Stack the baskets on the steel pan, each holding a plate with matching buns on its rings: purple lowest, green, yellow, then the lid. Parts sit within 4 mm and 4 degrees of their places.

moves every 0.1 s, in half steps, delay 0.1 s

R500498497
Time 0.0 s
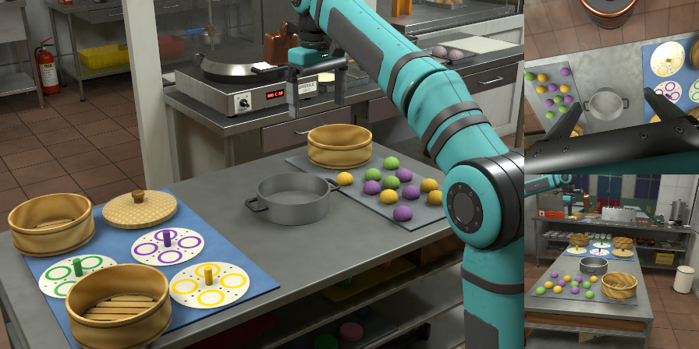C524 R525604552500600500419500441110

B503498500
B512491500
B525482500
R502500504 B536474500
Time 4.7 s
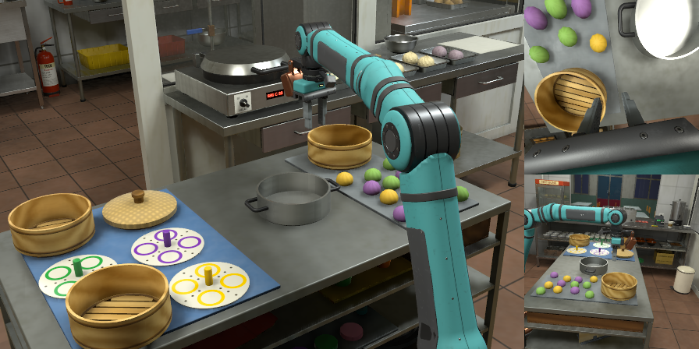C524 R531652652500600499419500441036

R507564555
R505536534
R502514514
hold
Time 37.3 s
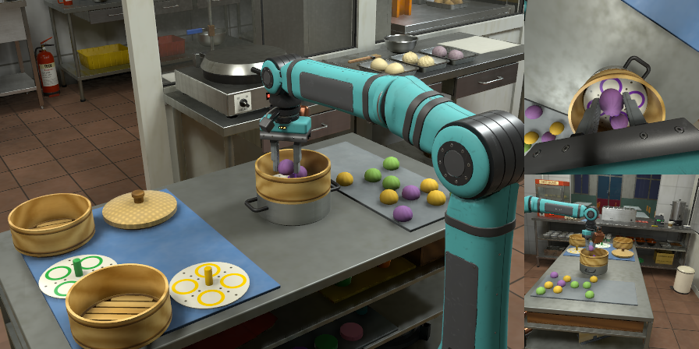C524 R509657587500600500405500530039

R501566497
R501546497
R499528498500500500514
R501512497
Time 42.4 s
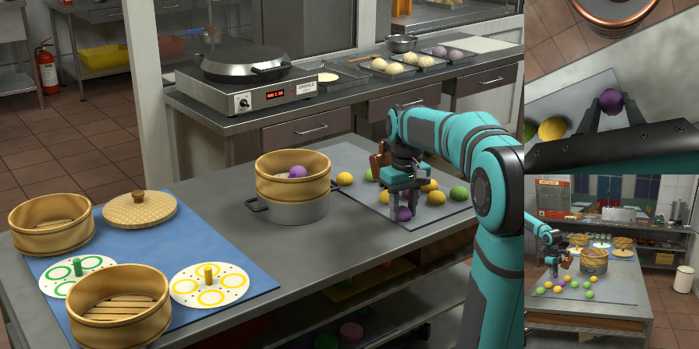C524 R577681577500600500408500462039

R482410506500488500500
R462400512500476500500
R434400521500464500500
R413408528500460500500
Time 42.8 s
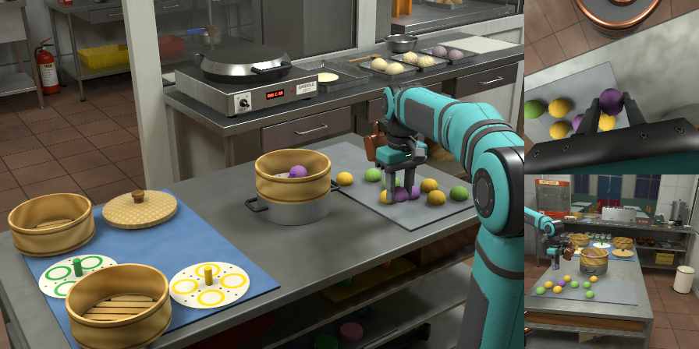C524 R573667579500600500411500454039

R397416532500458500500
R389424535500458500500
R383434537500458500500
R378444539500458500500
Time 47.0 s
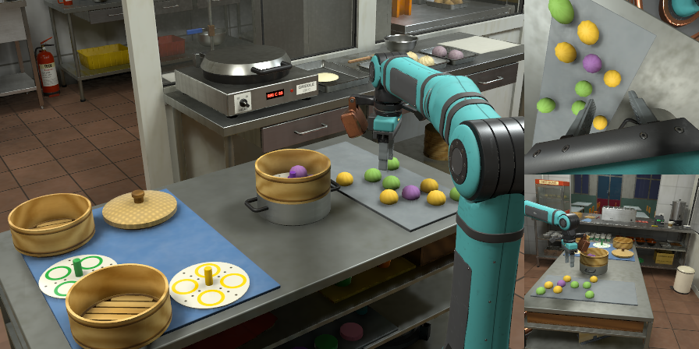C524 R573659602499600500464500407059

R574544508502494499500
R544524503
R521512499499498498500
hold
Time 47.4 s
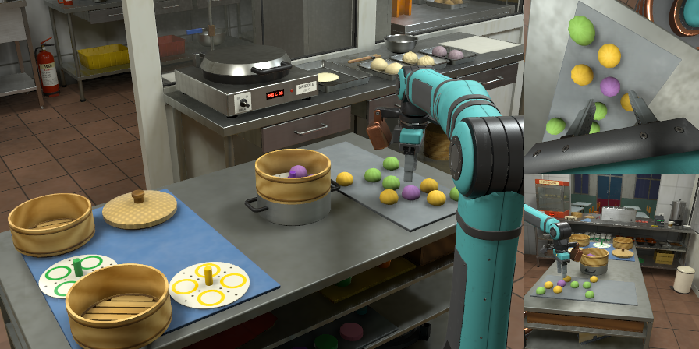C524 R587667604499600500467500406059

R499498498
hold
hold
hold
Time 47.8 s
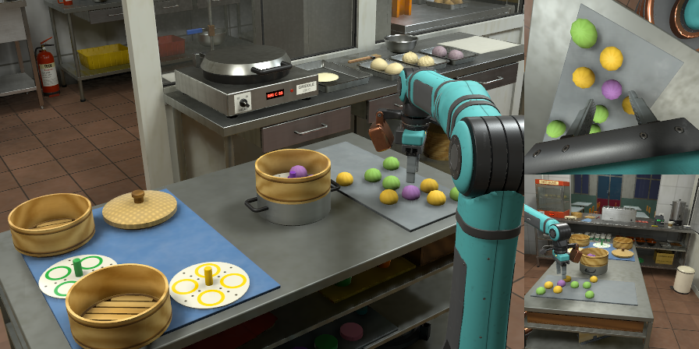C524 R587667604500600500467500406059

R499516498500500500497
R501538497500500500496
R499558498
R501564496500500500497
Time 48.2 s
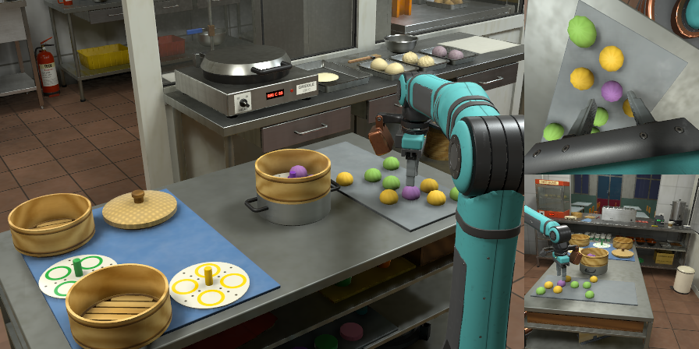C524 R587671605500600500467500406055

R499554496
R499538496502500499497
R499518498
R499506498502500499497
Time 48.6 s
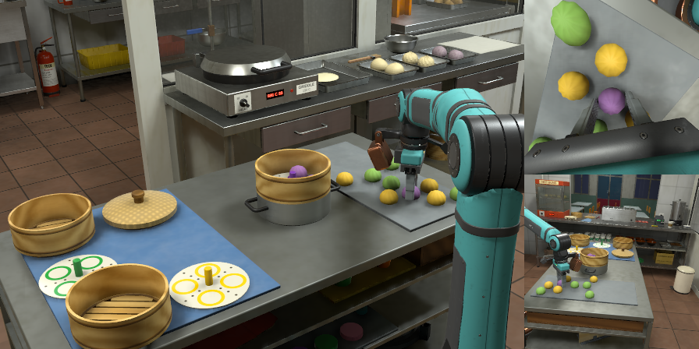C524 R587681604500600500467500406049

hold
R499498498500500500497
hold
hold
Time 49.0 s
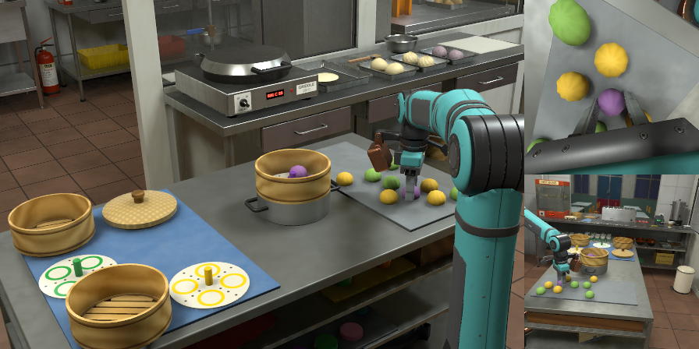C524 R587681604500600500467500406044

hold
R501498497500500500497
R501498497500500500496
hold
hold
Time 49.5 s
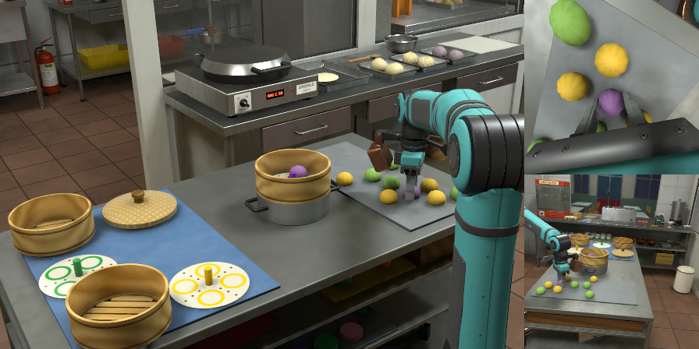C524 R587681605500600500467500406040

hold
R499472496
R497444497
R482416496
R465406495
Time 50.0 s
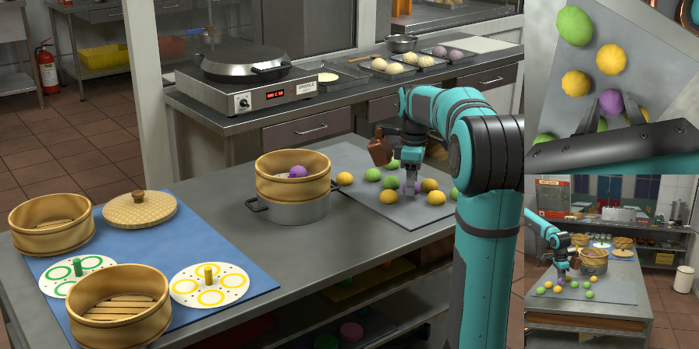C524 R587676604500600500467500406040

R435406495
R414412496500498500500
R395422497
R386430495
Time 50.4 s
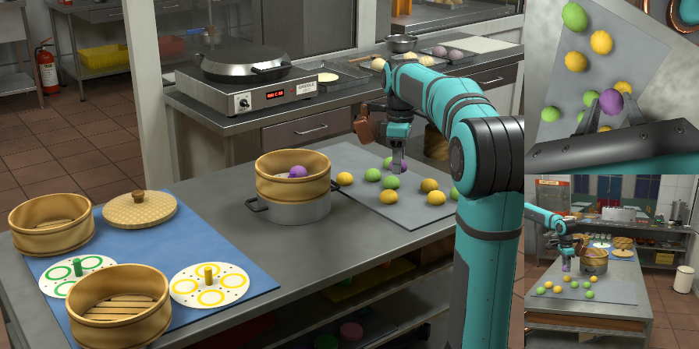C524 R574659604500600500468500405040

R382438494
R379444493
R375454494501498502500
R372462495
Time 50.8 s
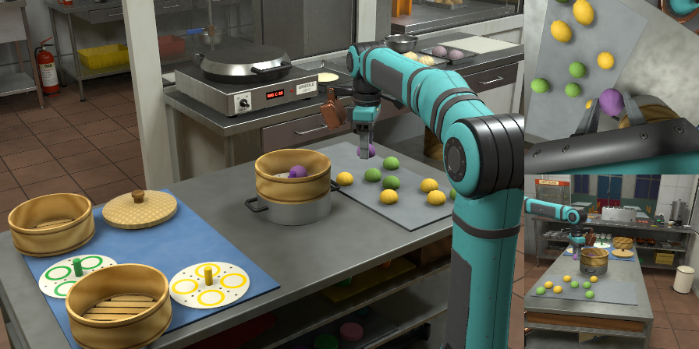C524 R553649603501600500468500405040

R370472495
R368480495
R368486495
R368494495501498502500
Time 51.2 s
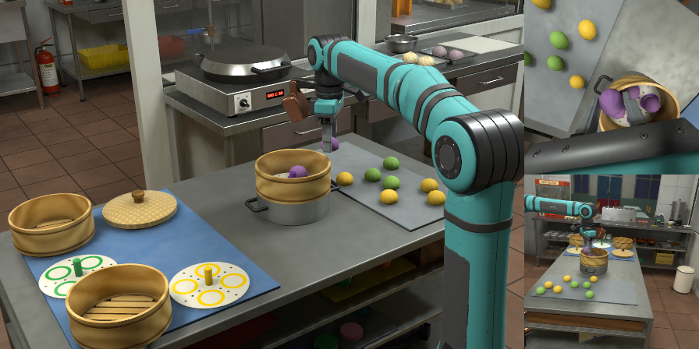C524 R533645603500600500469500405040

R368496495
R372500494
R389502496498498501500
R413502496
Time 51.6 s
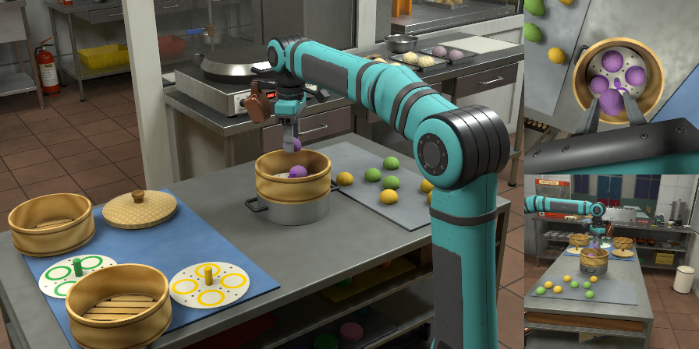C524 R510645603500600501470501405040

R447502498
R476500497501500502500
R495498497
hold
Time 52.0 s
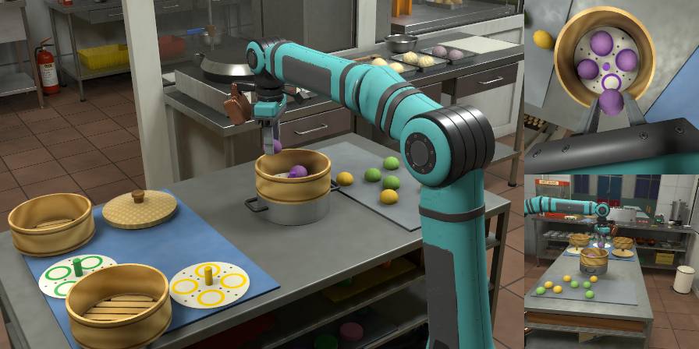C524 R501645602500600500470500405040

hold
hold
hold
R501524497
R501550497
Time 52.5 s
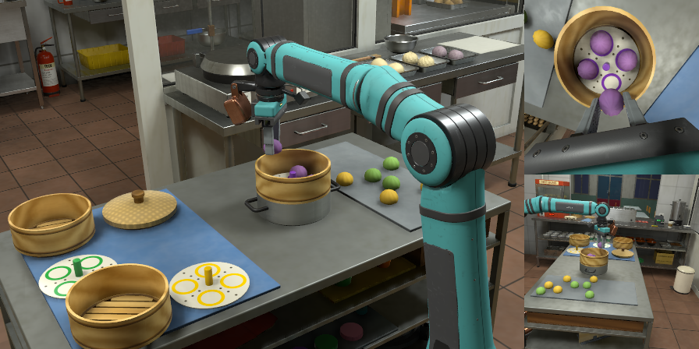C524 R501645602500600500470500405040

R501576497
R500586500
R500580500
R499566498
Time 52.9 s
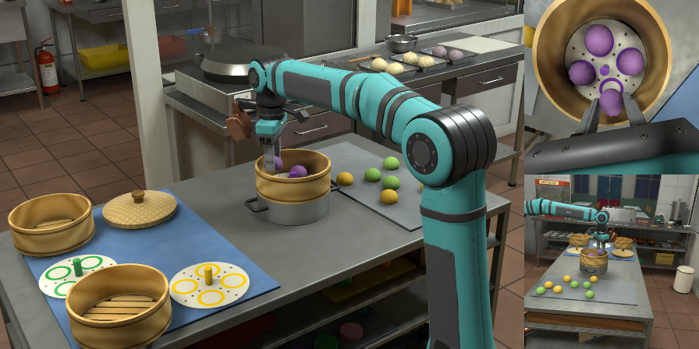C524 R501660603500600500470500405040

R501544497
R501526497500500500514
R501512497
hold
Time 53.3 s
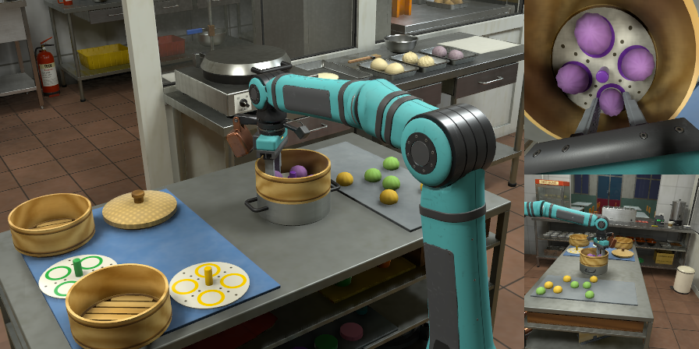C524 R501667602500600500470500405040

hold
hold
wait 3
R502472499
R502442499
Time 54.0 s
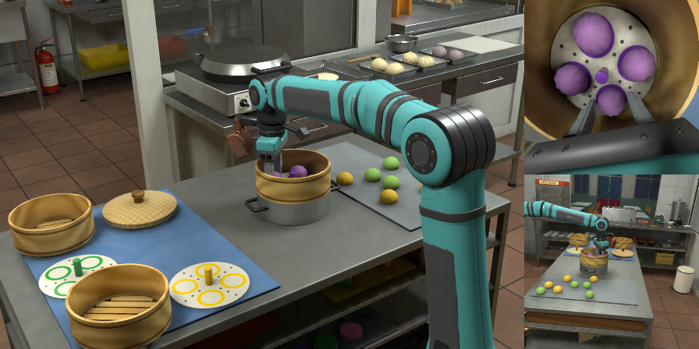C524 R501667602500600500470500405054

R499408498
R495390491500500500497
R483394472500500500496
R467412449
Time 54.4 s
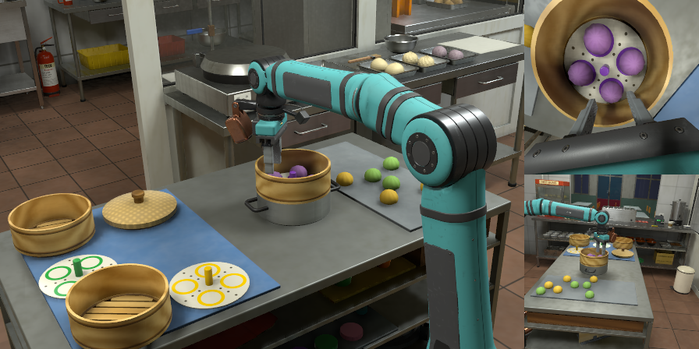C524 R501652602500600500470500405050

R449440424500500500497
R435464405
R429482394500500500497
R426496391
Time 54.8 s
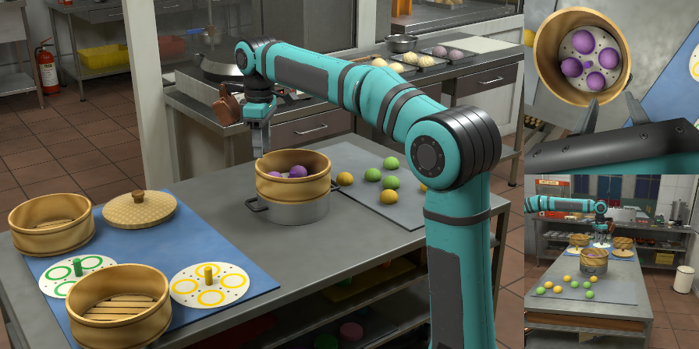C524 R493642591500600500470500405047

R425508389500500500497
R425514389
R425518389501500502497
R426522391
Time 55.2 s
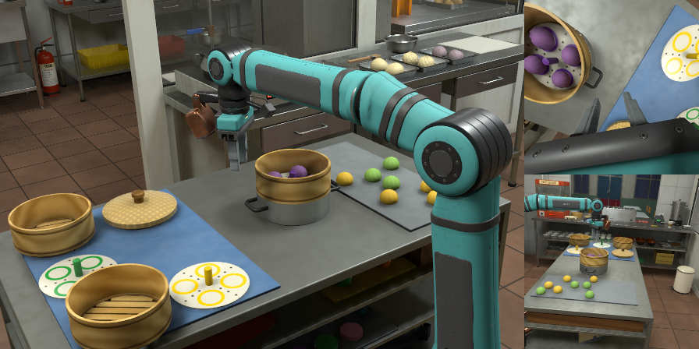C524 R480643572501600501470501405041

R429522392499500503497
R429522392
R427522393
R426524391
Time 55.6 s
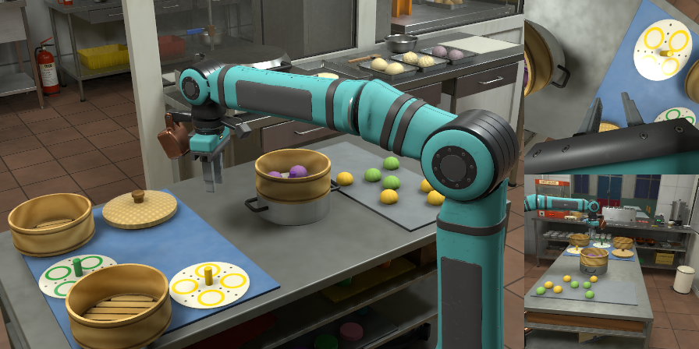C524 R467647554500600501470501405035

R426524391
R427524393
R427526393
R429528392
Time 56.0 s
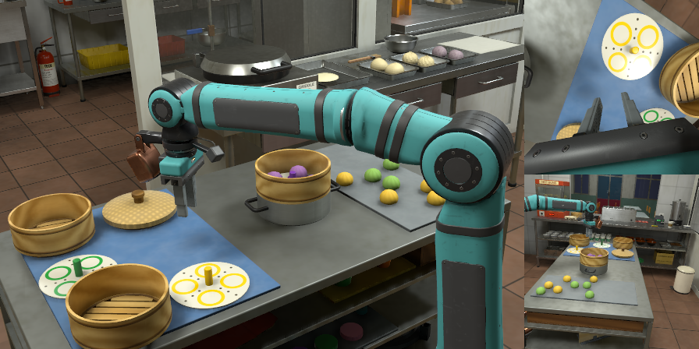C524 R452652533500600501470501405035

R429528392
R432526398
R441522412
R453518431
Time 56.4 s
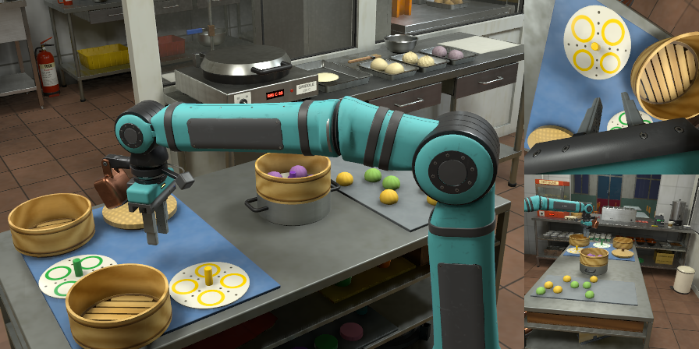C524 R440657515500600501470501405035

R472508456
hold
hold
hold
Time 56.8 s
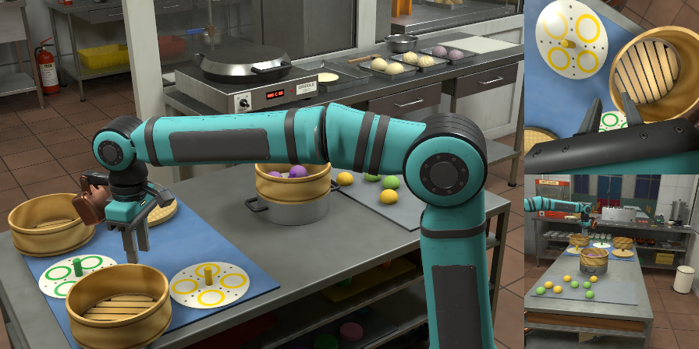C524 R435659507500600500470500405035

hold
hold
R504498501
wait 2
R503498501
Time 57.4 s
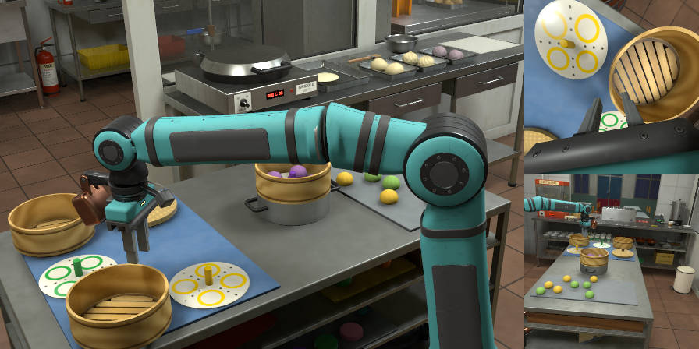C524 R435659508500600500470500405035

hold
hold
hold
R504516499
R504536499
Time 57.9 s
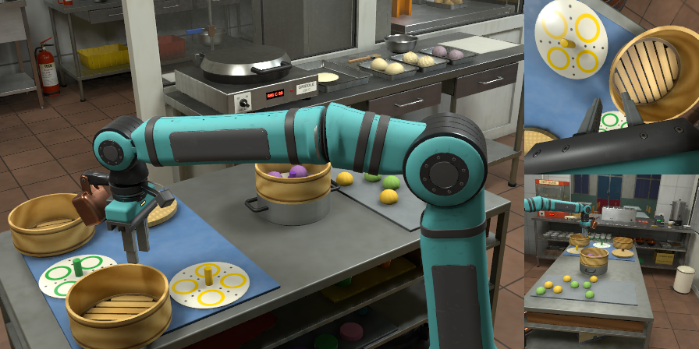C524 R435659508500600500470500405035

R504558499
R504562499
R504554499
R502536499500500500500
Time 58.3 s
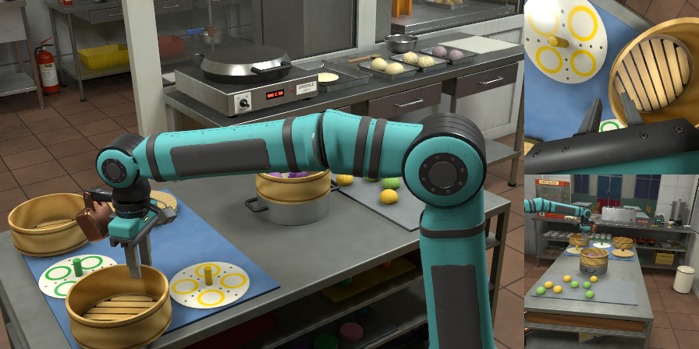C524 R435669508500600500470500405035

R502518499
hold
hold
R504498501500500500465
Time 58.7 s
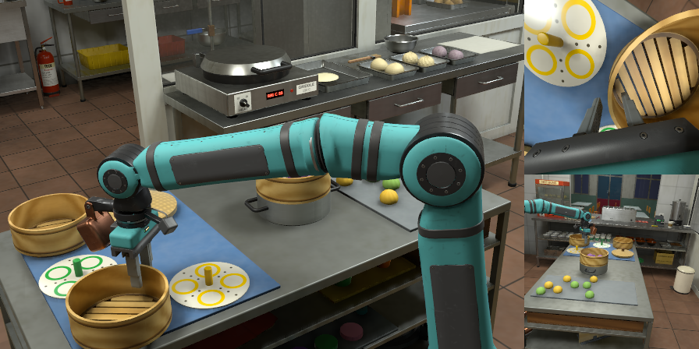C524 R435673508500600500470500405035

hold
hold
R502496499
hold
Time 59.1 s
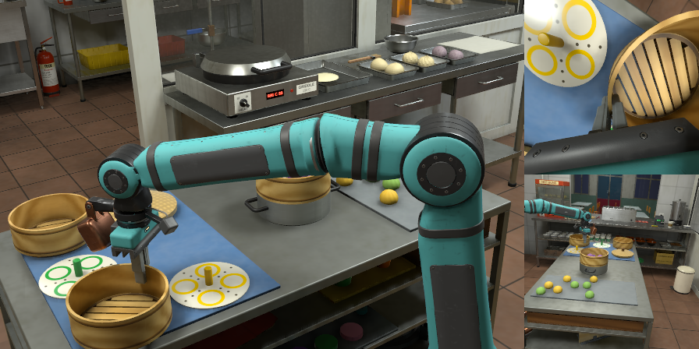C524 R435673508500600500470500405005

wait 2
R504468501500496500500
R506438505500492500500
R517406522500482500500
R530394545500472500500
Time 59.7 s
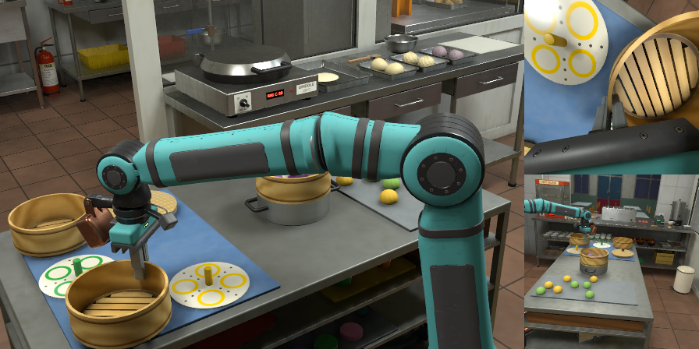C524 R435667508500600500473501404005

R544398573498466501500
R556412592498464500500
R563430606500464500500
R567444612500464500500
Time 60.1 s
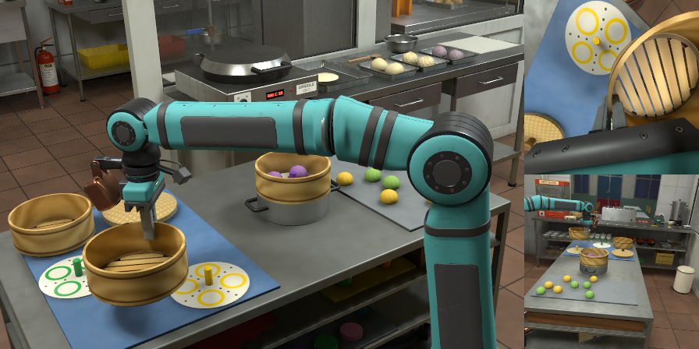C524 R443651521500600500493500400005

R569452615500464500500
R570456617500464500500
R570458619502464500500
R572460620502462500500
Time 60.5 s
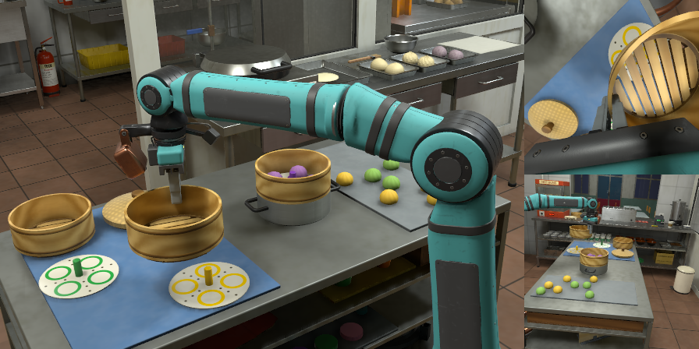C524 R454642541500600500515500401005

R572462619500462500500
R572462618500464500500
R570462618501464498500
R571464620501464498500
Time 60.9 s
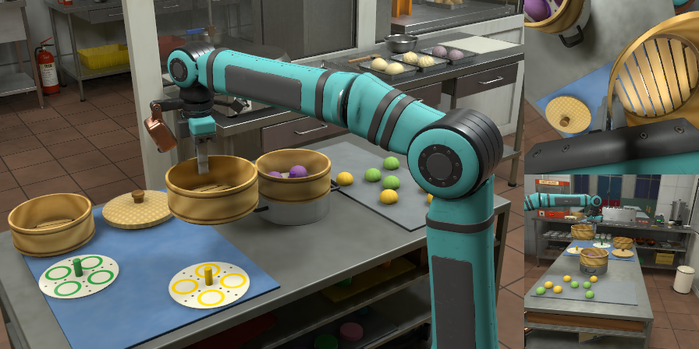C524 R465637559499600500535500406005

R570468620501464498500
R571474621500464500500
R571478621500464500500
R573484623500464500500
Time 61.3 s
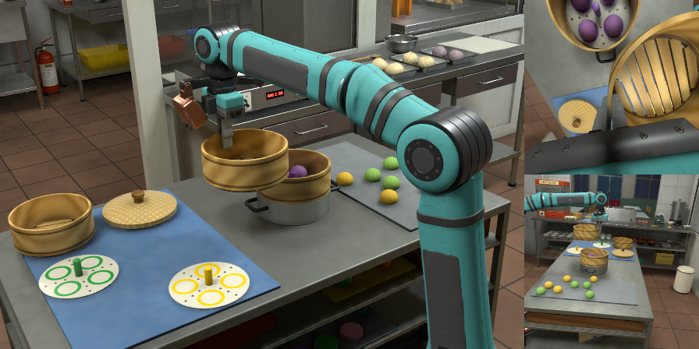C524 R478630582499600500557500418005

R572492625501464498500
R572500621501464498500
R564504605501468499500
R551506584501474499500
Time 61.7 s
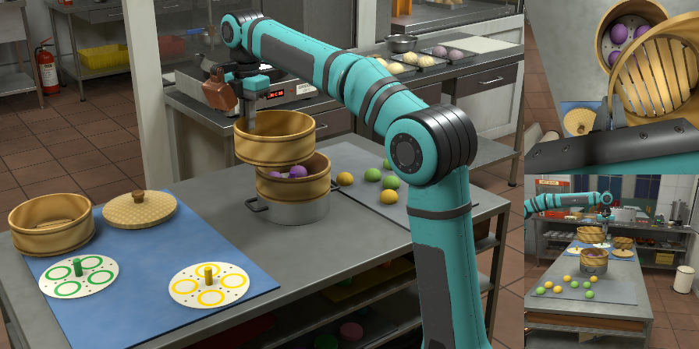C524 R489629601499600500572500430005

R532504552
hold
hold
hold
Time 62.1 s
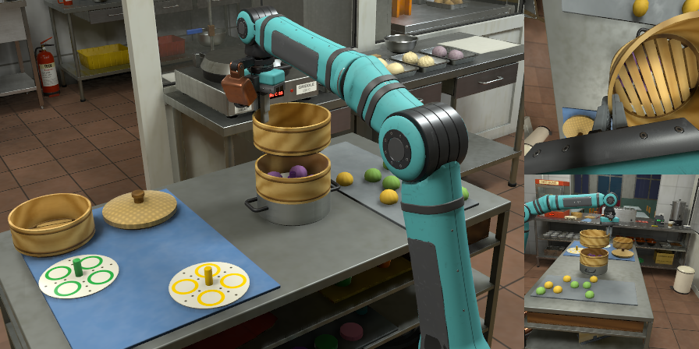C524 R496630613499600500579501439005

hold
hold
R499498498499498498500
hold
hold
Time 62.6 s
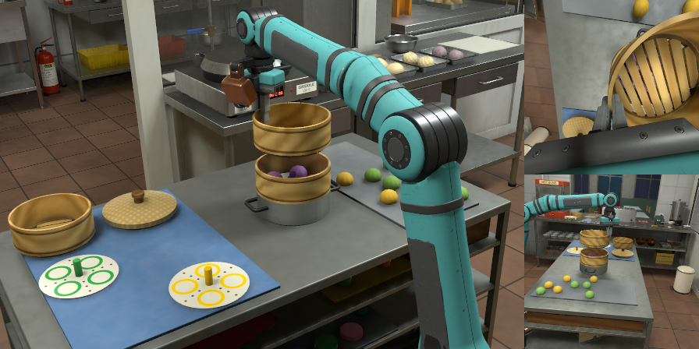C524 R495630613500600500580500440005

R500498497
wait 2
R502516496
R502538496
R502558496
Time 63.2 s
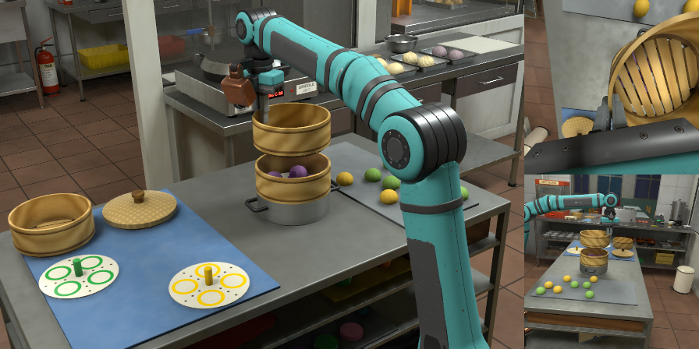C524 R495631613500600500580500440005

R500562497
R502552499
R502534499
R502518499
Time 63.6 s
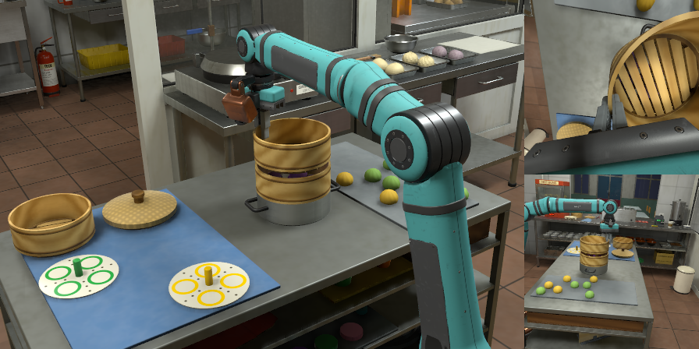C524 R495643612500600500580500440005

R500510497
hold
R502502496
hold
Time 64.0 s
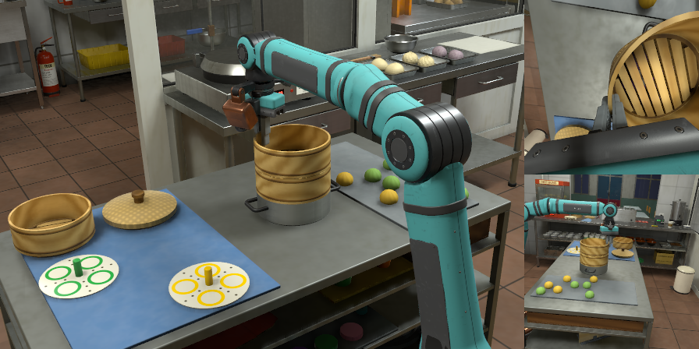C524 R495645612500600500580500440005

hold
R502498499
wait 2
R500500497500500500521
R499500498
